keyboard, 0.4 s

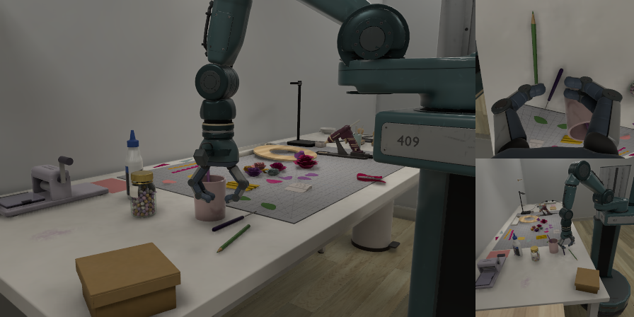R -37 225 718, 0 100 0, -95 0 30, 23, tips 0 -19 108, 10 19 109, -10 18 109. Camera 289, 0 19 98, 100 0 0

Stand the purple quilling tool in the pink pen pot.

> a1 f6 w19 e1
